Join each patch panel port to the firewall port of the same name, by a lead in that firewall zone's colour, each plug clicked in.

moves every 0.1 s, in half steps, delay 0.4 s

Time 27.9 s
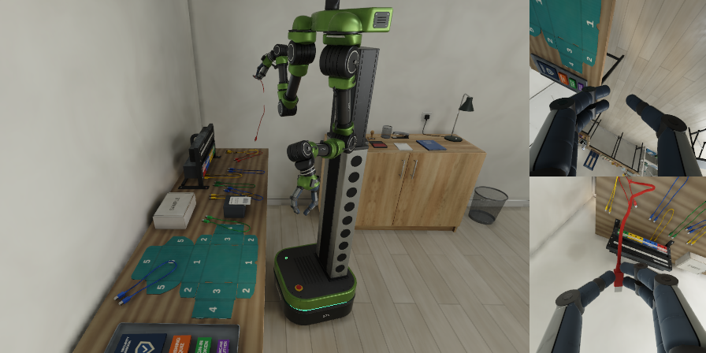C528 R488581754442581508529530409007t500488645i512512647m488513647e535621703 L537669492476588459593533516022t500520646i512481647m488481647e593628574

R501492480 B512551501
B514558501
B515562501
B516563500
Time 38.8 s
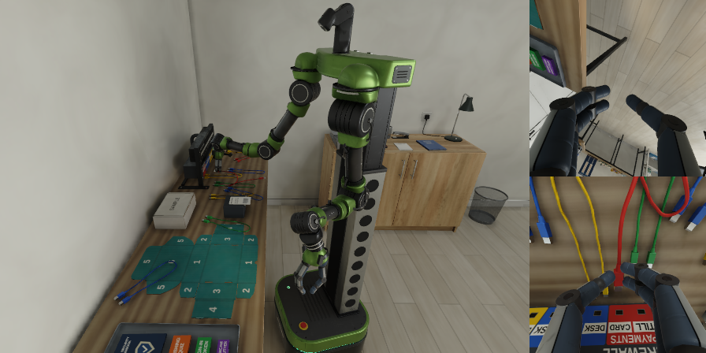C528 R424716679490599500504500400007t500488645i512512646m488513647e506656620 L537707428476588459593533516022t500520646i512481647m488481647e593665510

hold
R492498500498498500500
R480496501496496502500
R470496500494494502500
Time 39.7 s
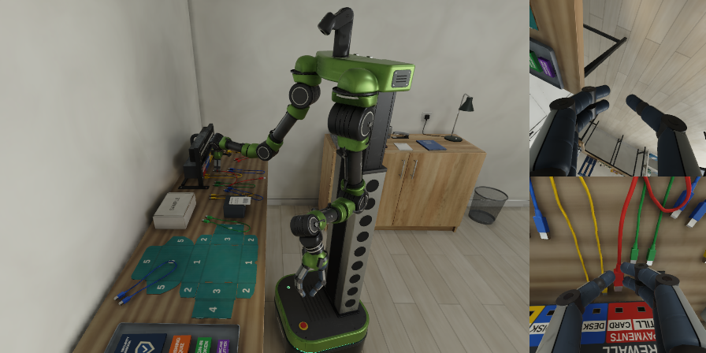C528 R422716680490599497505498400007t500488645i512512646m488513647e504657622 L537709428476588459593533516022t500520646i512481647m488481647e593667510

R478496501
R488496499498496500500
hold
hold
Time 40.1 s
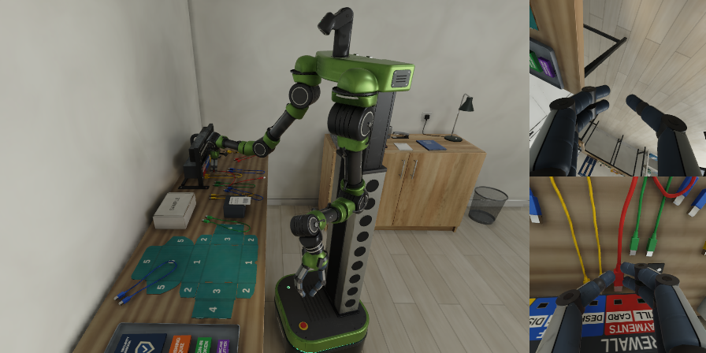C528 R416716680489599494509494401007t500488645i512512646m488513647e499653624 L537709428476588459593533516022t500520646i512481647m488481647e593667510

hold
R502498498
hold
hold
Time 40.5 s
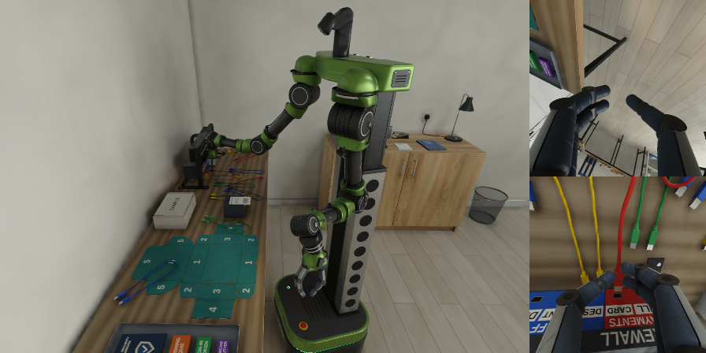C528 R413716680490599491511492401007t500488645i512512646m488513647e496651626 L537709428476588459593533516022t500520646i512481647m488481647e593667510

hold
R496498500
R490498499
R488498499
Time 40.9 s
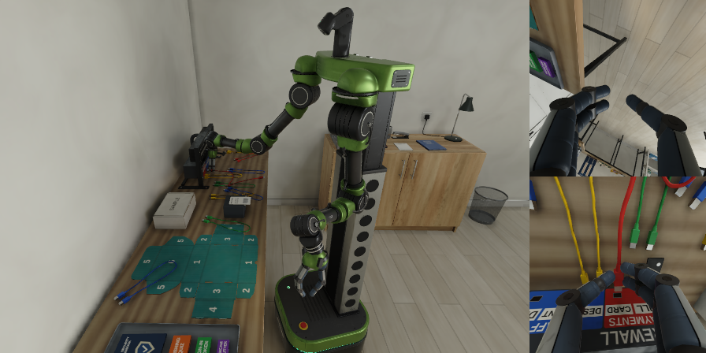C528 R413716680490599491511492401007t500488645i512512646m488513647e496651626 L537709428476588459593533516022t500520646i512481647m488481647e593667510

R488498499
R490498499
R490498499
R490496499500502502500
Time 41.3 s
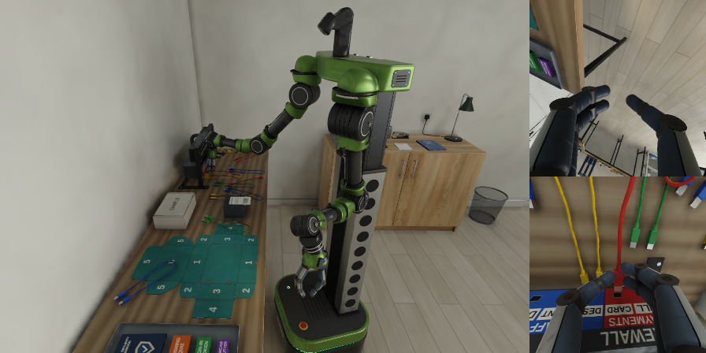C528 R412716680490599491511492401007t500488645i512512646m488513647e495650626 L537709428476588459593533516022t500520646i512481647m488481647e593667510

R490496497
R492498498
R490498497500500502500
R490498499
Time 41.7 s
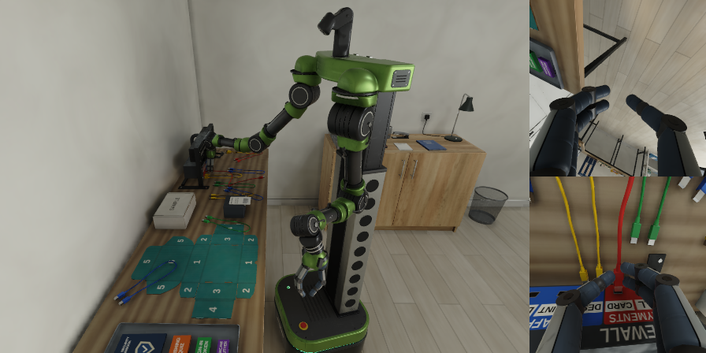C528 R410716680490599491511492401007t500488645i512512646m488513647e493648627 L537709428476588459593533516022t500520646i512481647m488481647e593667510

R488496499
hold
hold
hold
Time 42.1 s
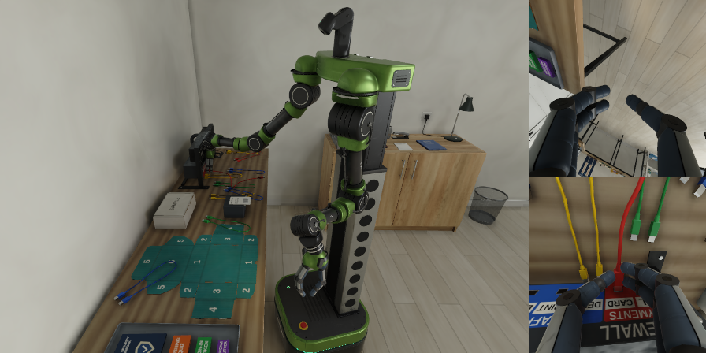C528 R409716680489599491510492401007t500488645i512512646m488513647e492647627 L537709428476588459593533516022t500520646i512481647m488481647e593667510

hold
hold
hold
R492498500500500506500t500511495i500491497m500489496
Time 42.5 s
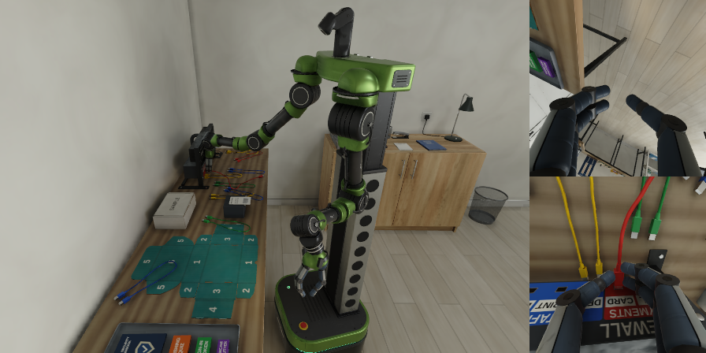C528 R408716680489599491511492401007t500488645i512512646m488513647e491646628 L537709428476588459593533516022t500520646i512481647m488481647e593668510

R490500499501500510500t500512495i500490497
R486500499m500488496
R482498499t500512495
R480498499
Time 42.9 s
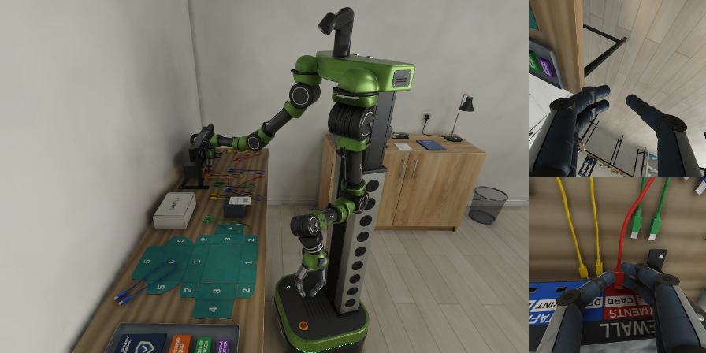C528 R408716680489599491511492401007t500488645i512512646m488513647e491646628 L537709428476588459593533516022t500520646i512481647m488481647e593668510

R476498499
hold
hold
hold
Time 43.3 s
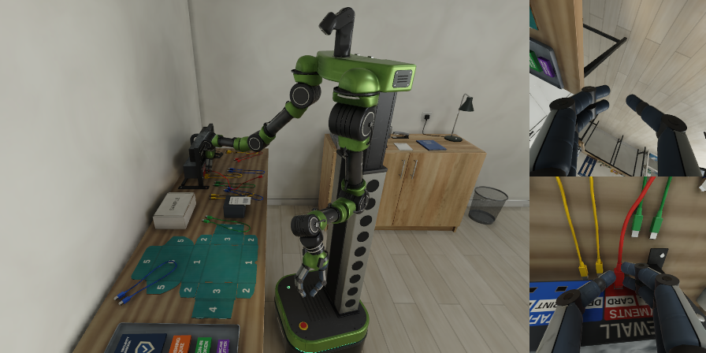C528 R408716681486599491511493401007t500489645i512513646m488513647e492647628 L538709428476588459593533516022t500520646i512481647m488481647e593668510

hold
R480498499
hold
R478498499
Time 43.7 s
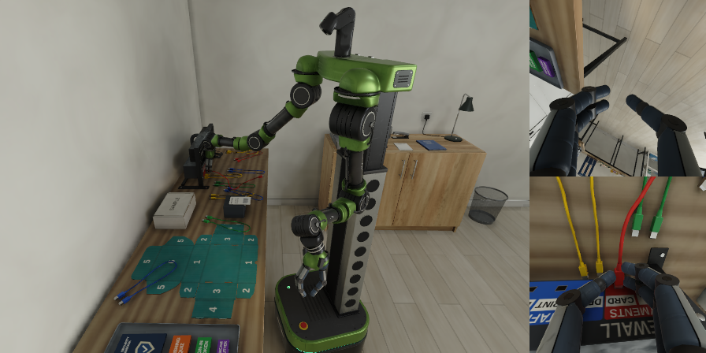C528 R408716681486599491511492401007t500489645i512513647m488514647e491646628 L538709428476588459593533516022t500520646i512481647m488481647e593668510

R476498499
hold
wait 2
R474498498
R472498498
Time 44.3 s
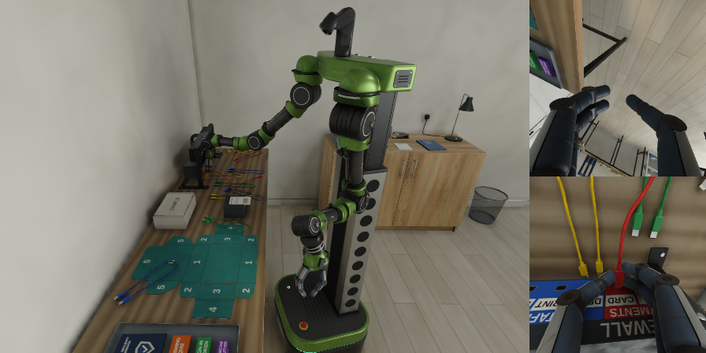C528 R407716681487599491511492401007t500489645i512513647m488514647e491646628 L538709428476588459593533516022t500520646i512481647m488481647e593668510

hold
R472498498
hold
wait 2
R490500497
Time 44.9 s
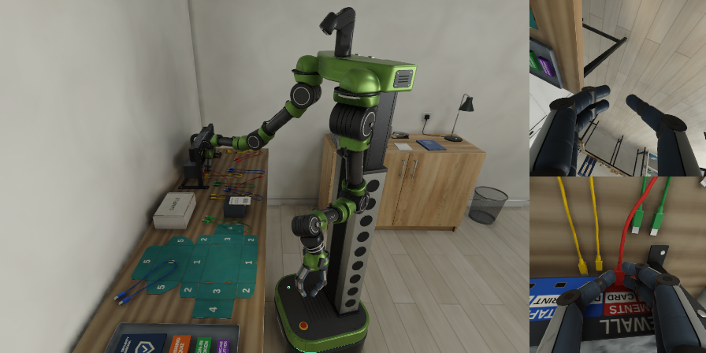C528 R406716681487599491511493401007t500489645i512514647m488514647e490645628 L538709428476588459593533516022t500520646i512481647m488481647e593668510

R500500498t500508496i500492497m500491496
R502500498t500503499i500497499m500497499
Rt500499500i500501500m500501500
Rt500498500i500503500m500502500
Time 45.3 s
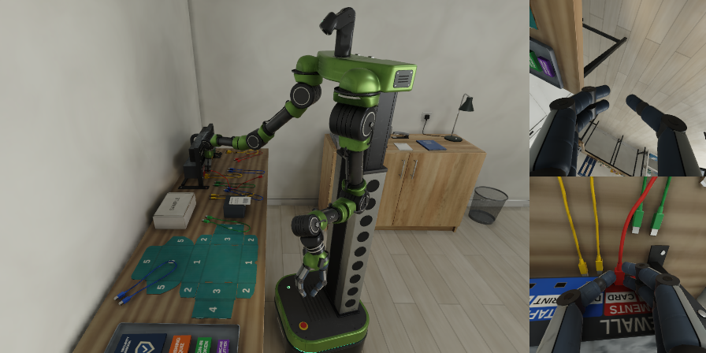C528 R406716681487599491511493401007t500489645i512513647m488514647e490645628 L538709428476588459593533516022t500520646i512481647m488481647e593668510

Rt500497500i500504500m500503500
Rt500496500i500504500m500505500
Rt500494500i500505500m500506500
Ri500503500m500506500
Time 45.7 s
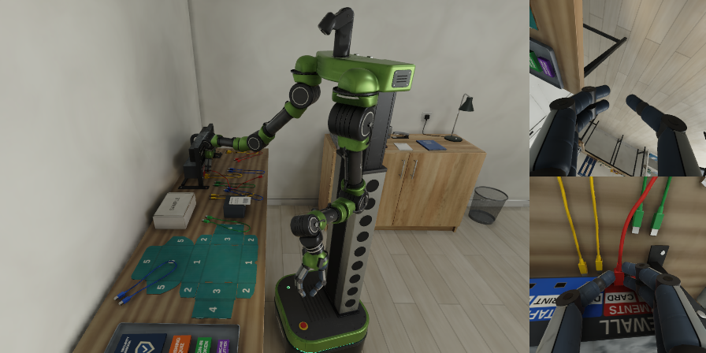C528 R407716680485599491511493401009t500488645i512514646m488514647e492647627 L537709428476588459593533516022t500520646i512481647m488481647e593668510

Ri500501500
Rm500503500
Ri500499500
Rm500501500
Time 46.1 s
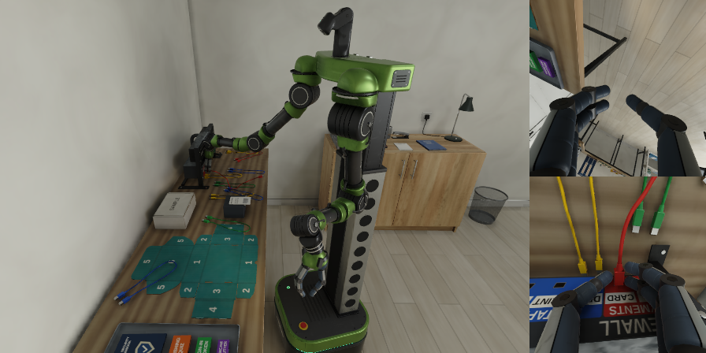C528 R406716681485598491511493401018t500483645i512519646m488517647e492647627 L537709428476588459593533516022t500520646i512481647m488481647e593668510

hold
Rm500499500
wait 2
R512478499m500498500
R524460501498500500500
R546442507498502498500
R567438510494504494500
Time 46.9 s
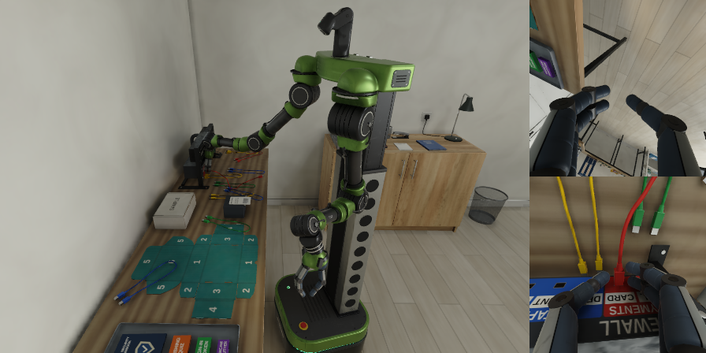C528 R406716680485598491511493401023t500480645i512519646m488521647e492647627 L537709428476588459593533516022t500520646i512481647m488481647e593667510

R593448522493506492500
R612464531491506489500
R626480540489506487500
R629488546489506487500
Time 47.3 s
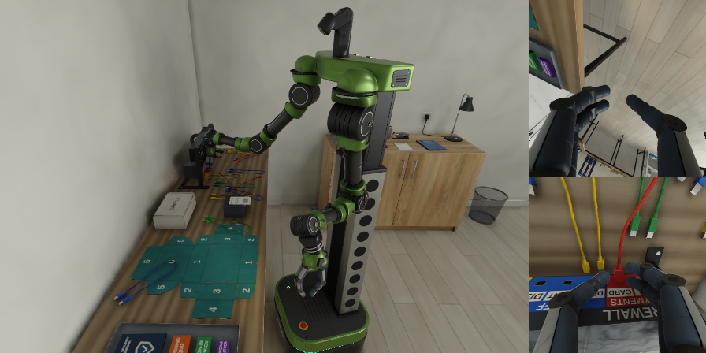C528 R410711681485598491511492401022t500480645i512519646m488519647e495649627 L537709428476588459593533516022t500520646i512481647m488481647e593667510

R631494548489508487500
R629502546489508489500
R618518541489506489500
R602534534489506491500
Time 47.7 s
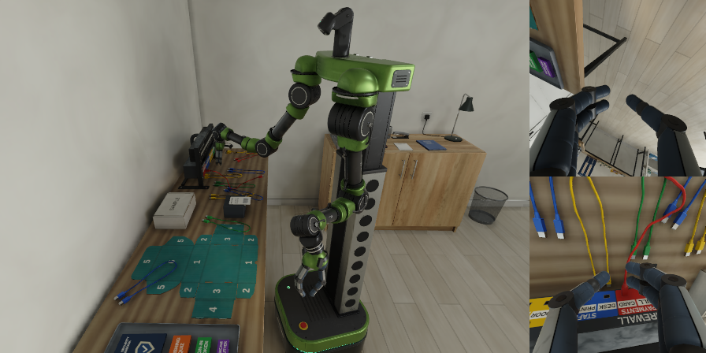C528 R427705686490599486507487401022t500480645i512519646m488519647e503655627 L537709428476588459593533516022t500520646i512481647m488481647e593667510

R573554525489504491500
R545566515490504493500
R522566507492504496500
R510558503
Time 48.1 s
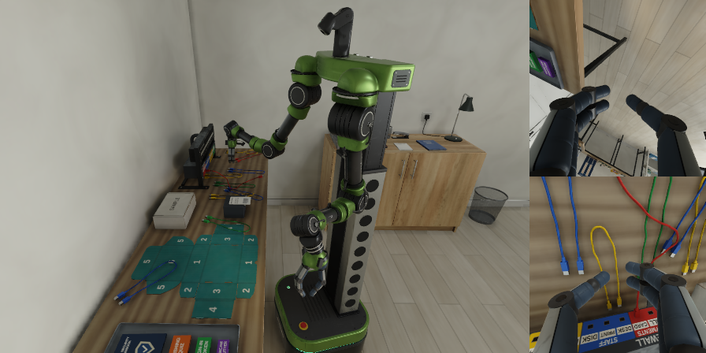C528 R447706693496598480502480402022t500480645i512519646m488519647e512659629 L537709428476588459593533516022t500520646i512481647m488481647e593667510

R504538500498502498500
hold
hold
hold
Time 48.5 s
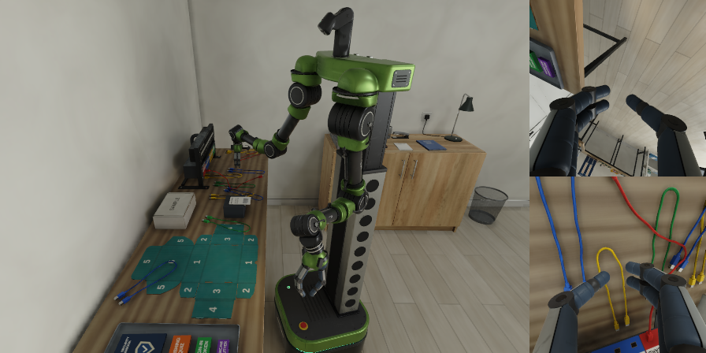C528 R455716696499597475499475403022t500480645i512519646m488519647e515659631 L537709428476588459593533516022t500520646i512481647m488481647e593668510

hold
hold
hold
R502514492498500500500
R503532486
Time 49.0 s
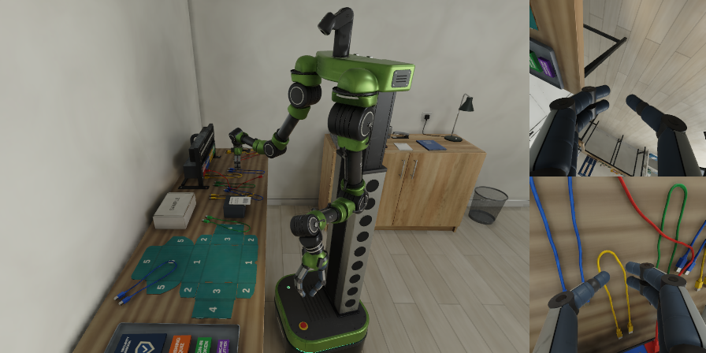C528 R455720696499597474498474403022t500480645i512519646m488519647e515659632 L537709428476588459593533516022t500520646i512481647m488481647e593668510

R503548482496500500500
R503552482
R503548484
R505540486
R517526491
R532512496
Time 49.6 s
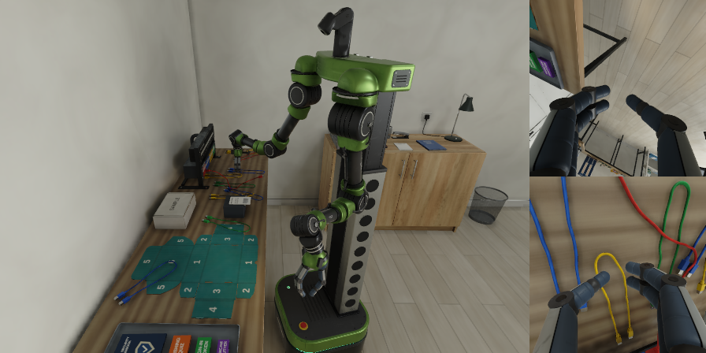C528 R455724695500596473498473404022t500480645i512519646m488519647e515659631 L537709428476588459593533516022t500520646i512481647m488481647e593668510

R548502499
R558500500
R562498498t500499501
R564498500
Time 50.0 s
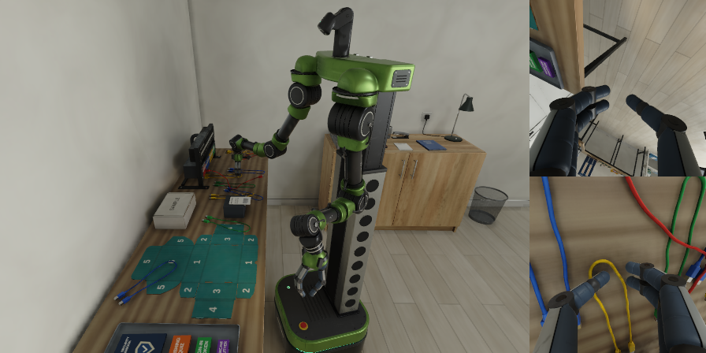C528 R455731692500596472498472404022t500480645i512519646m488519647e515659630 L537709428476588459593533516022t500520646i512481647m488481647e593668510

R564498500
R564500500
R564500500
R560498500
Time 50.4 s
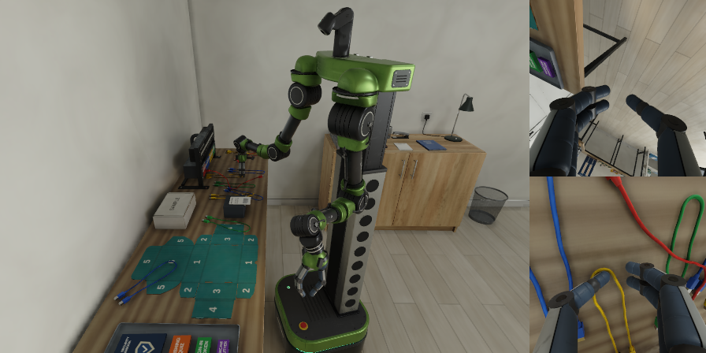C528 R463732692499596473498472404021t500481645i512519646m488519647e521662628 L537709428476588459593533516022t500520646i512481647m488481647e593668510

R548488503
R532474506t500498500
R515458511t500499500
R505448512
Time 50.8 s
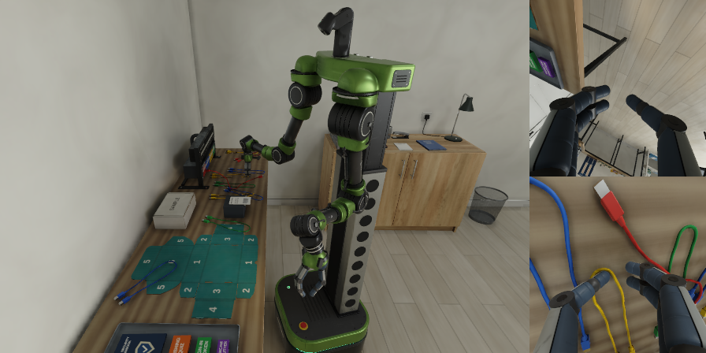C528 R473732693499596473498473404022t500480645i512519646m488519647e527665624 L537709428476588459593533516022t500520646i512481647m488481647e593668510

R501444514t500501500
R501446514
R501462510
hold
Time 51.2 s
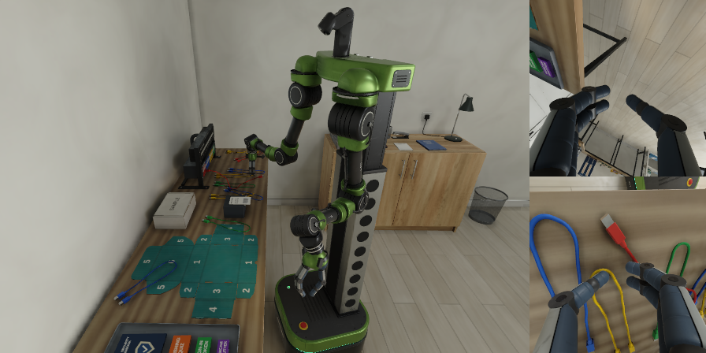C528 R479729693499596473498473404023t500479646i512519646m488519647e530666622 L537709428476588459593533516022t500520646i512481647m488481647e593668510

hold
hold
R502496498
hold
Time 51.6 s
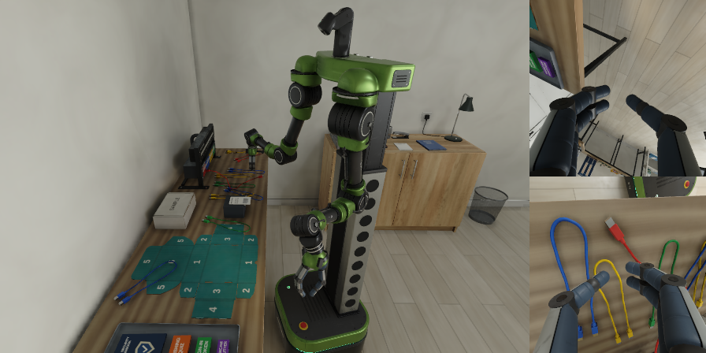C528 R479721696499596473498473404022t500480646i512519646m488519647e529666624 L537709428476588459593533516022t500520646i512481647m488481647e593668510

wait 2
R502478498502500500500
R498454496504500500500
R485428489508498499500
R467416480510498499500
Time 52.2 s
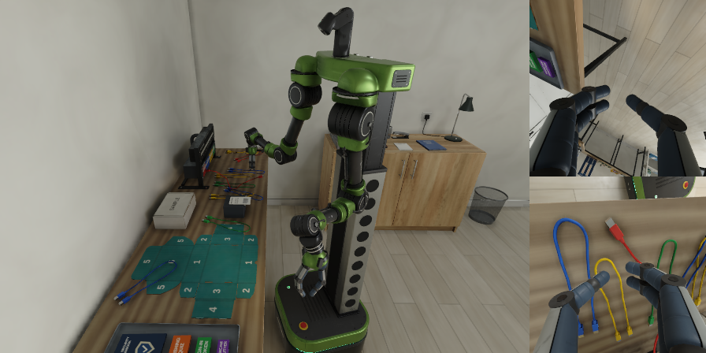C528 R479720696499596472498472404022t500480646i512519646m488519647e529666624 L537709428476588459593533516022t500520646i512481647m488481647e593668510

R438426462512498499500
R411444446514498501500
R392466435514498501500
R382482431514498503500
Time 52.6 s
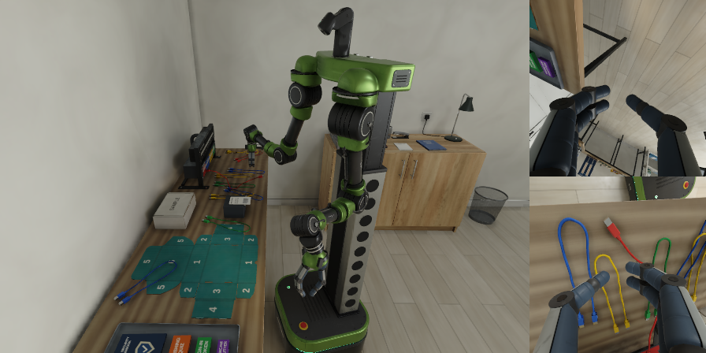C528 R478713695500597475498475403022t500480646i512519646m488519647e529666624 L537709428476588459593533516022t500520646i512481647m488481647e593668510

R378490430514498503500
R378496428516498505500
R378498428516498507500
R382498431515496509500
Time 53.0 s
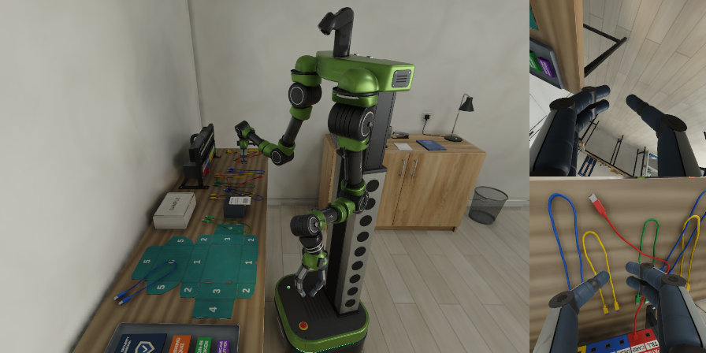C528 R464705688500598483499483402022t500480646i512519646m488519647e524665622 L537709428476588459593533516022t500520646i512481647m488481647e593668510

R390498435513496509500
R399498442511496509500
R413496449512498507500
R429496457510498507500
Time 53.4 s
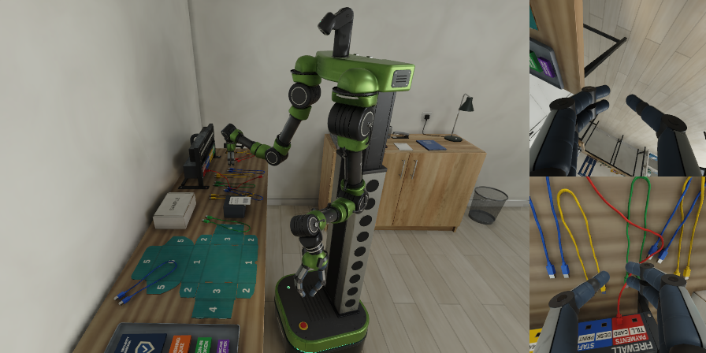C528 R444704677498600491500491400022t500480646i512519646m488519647e517664619 L537709428476588459593533516022t500520646i512481647m488481647e593668510

R454496471
R477498485
R492498494
R500498498500500502500
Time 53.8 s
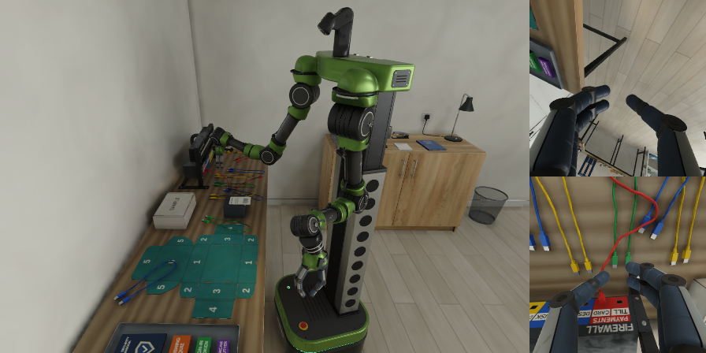C528 R428704668494600498503498400022t500480646i512519646m488519647e509661616 L537709428476588459593533516022t500520646i512481647m488481647e593667510

R502498498
hold
B499496500
B497485500
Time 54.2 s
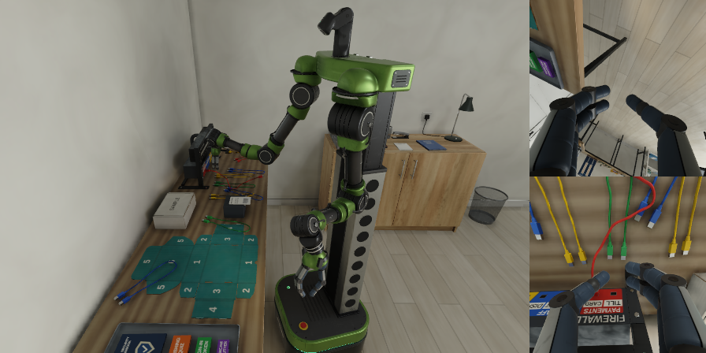C528 R423704666493600500503500400022t500480646i512519646m488519647e506660615 L537709428476588459593533516022t500520646i512481647m488481647e593667510

B494470500
B492457500
B491453500
L501494510 B492457500
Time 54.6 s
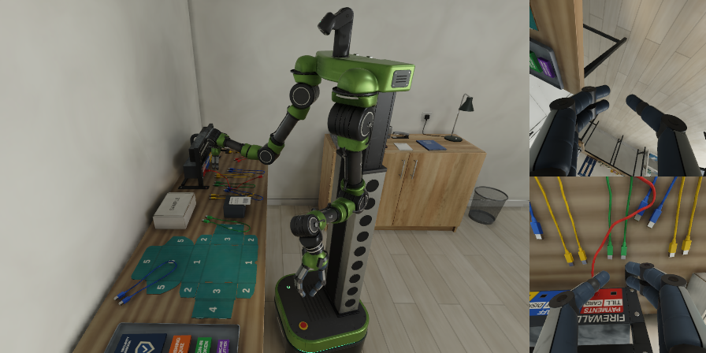C528 R423704666493600500503500400022t500480646i512519646m488519647e506660615 L537710429476588459593533516022t500520646i512481647m488481647e593667511

B494469500
B498486500
hold
hold
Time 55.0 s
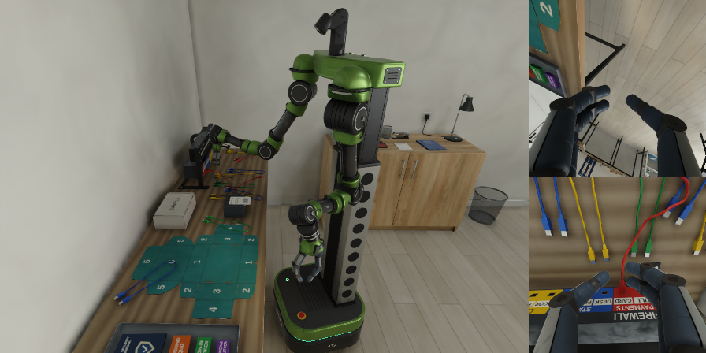C528 R422704685493600499503500400022t500480646i512519646m488519647e506660631 L536709447476588458593533516022t500520646i512481647m488481647e592667526

hold
R501502508
hold
hold
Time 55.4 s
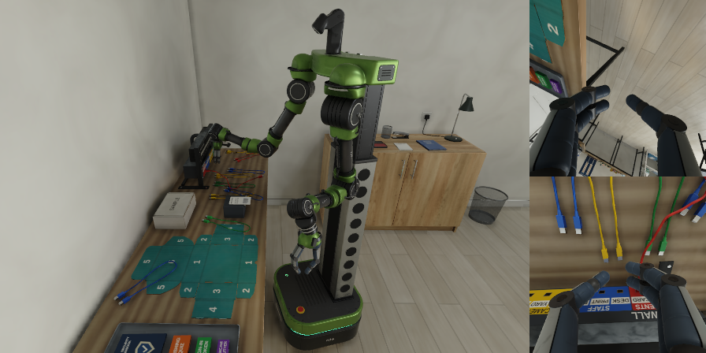C528 R422704690493600500503500400022t500480646i512519646m488519647e505660639 L536709452476588459593533516022t500520646i512481647m488481647e591668535

hold
hold
hold
hold
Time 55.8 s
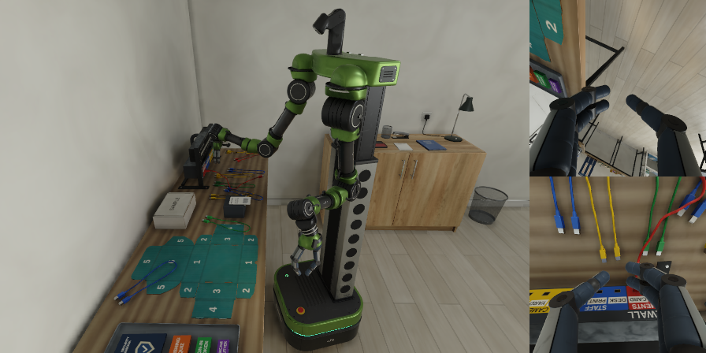C528 R422704690493600500503500400022t500480646i512519646m488519647e505660639 L536709452476588459593533516022t500520646i512481647m488481647e592667534

hold
hold
R502520500
R502542500
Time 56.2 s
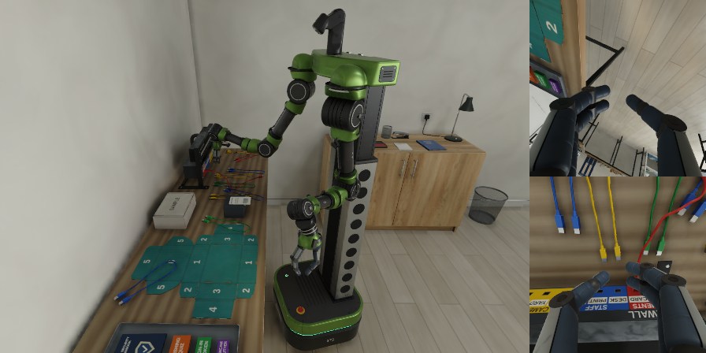C528 R422704689493600500503500400022t500480646i512519646m488519647e505660639 L536710452476588459593533516022t500520646i512481647m488481647e592667534

R502564498
R502574498
R502570500
R502560500
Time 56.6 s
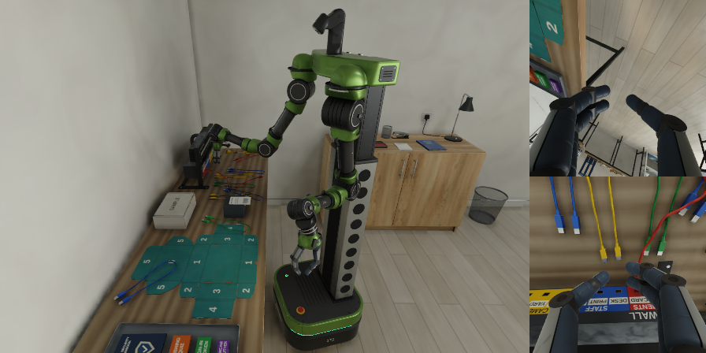C528 R422705690493600500503500400022t500480646i512519646m488519647e505660639 L536709452476588459593533516022t500520646i512481647m488481647e592667534

R504538500
hold
hold
R502500500
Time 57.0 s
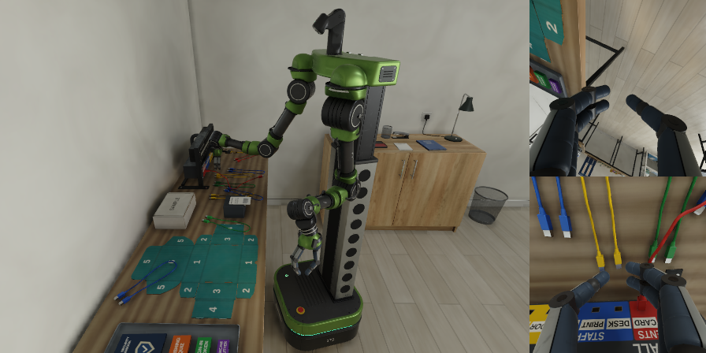C528 R422717690493600500503500400022t500480646i512519646m488519647e506660639 L536709452476588459593533516022t500520646i512481647m488481647e592667534

hold
hold
hold
R504516498498498500500
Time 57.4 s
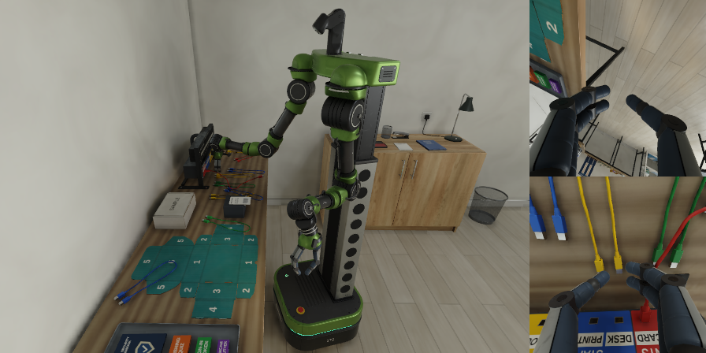C528 R422721690493600500503500400022t500480646i512519646m488519647e506661639 L536709452476588459593533516022t500520646i512481647m488481647e592667534

R504534498496496500500
R506552498494494500500
R504556500
R504550500
R502542498
R504526498
